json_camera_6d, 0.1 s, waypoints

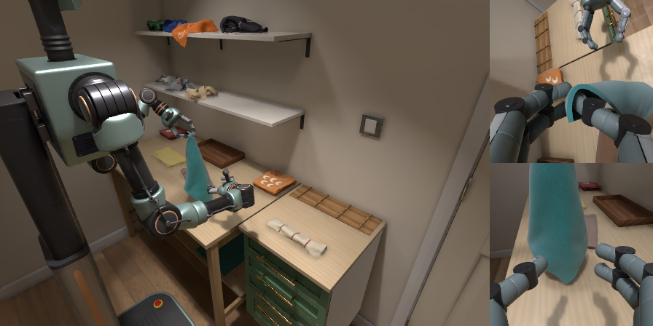R -118 91 1161, -50 -11 86, 83 -33 44, 49, tips 0 -34 145, 12 33 146, -12 32 147. L -235 -122 1183, 73 66 17, -66 75 -5, 0, tips 0 7 143, 12 -7 145, -12 -7 145. Base. Camera 816, -3 -88 -48
{"right": {"position": [-0.118, 0.091, 1.161], "rotation": [-0.240, -0.936, -0.256, 0.831, -0.334, 0.444], "gripper": 0.049, "thumb": [0.000, -0.034, 0.145], "index": [0.012, 0.033, 0.146], "middle": [-0.012, 0.032, 0.147]}, "left": {"position": [-0.235, -0.122, 1.183], "rotation": [0.166, 0.076, -0.983, -0.661, 0.749, -0.054], "gripper": 0.000, "thumb": [0.000, 0.007, 0.143], "index": [0.012, -0.007, 0.145], "middle": [-0.012, -0.007, 0.145]}, "base": [0.000, 0.000, 0.000]}

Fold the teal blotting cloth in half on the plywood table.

{"right": {"position": [-0.118, 0.091, 1.161], "rotation": [-0.242, -0.935, -0.259, 0.830, -0.337, 0.445], "gripper": 0.048, "thumb": [0.000, -0.034, 0.145], "index": [0.012, 0.033, 0.146], "middle": [-0.012, 0.033, 0.147]}, "left": {"position": [-0.236, -0.121, 1.182], "rotation": [0.029, 0.229, -0.973, -0.680, 0.718, 0.149], "gripper": 0.000, "thumb": [0.000, -0.013, 0.132], "index": [0.012, 0.009, 0.137], "middle": [-0.012, 0.009, 0.137]}, "base": [0.000, 0.000, 0.000]}
